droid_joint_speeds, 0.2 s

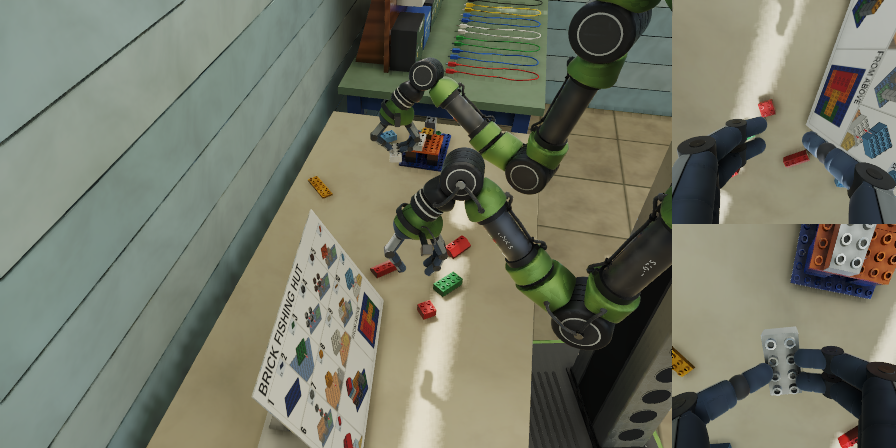R joints 37 6 118 23 -90 151, 456 -449 849, 0 1 -100, -100 2 0, 18, tips 0 -18 129, 12 17 131, -12 17 130. L joints -29 8 129 -19 -102 -160, 455 50 919, -1 0 -100, 100 1 -1, 35, tips 0 27 145, 12 -25 147, -12 -25 147. Torso joints 540. Base. Camera 575 803 1724, 3 -74 -67, -100 -1 -4

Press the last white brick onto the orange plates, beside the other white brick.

[0.60, -0.07, 0.22, 0.06, -0.19, -0.03, 0.98, 0.000, 0.000, 0.000, 0.000, 0.000, 0.000, 0.000, 0.000, 0.000, 0.00, 0.00, 0.00, 0.00, 0.00, 0.00, 0.73, 0.000, 0.000, 0.000, 0.000, 0.000, 0.000, 0.000, 0.000, 0.000, 0.000, 0.000, 0.000, 0.00]
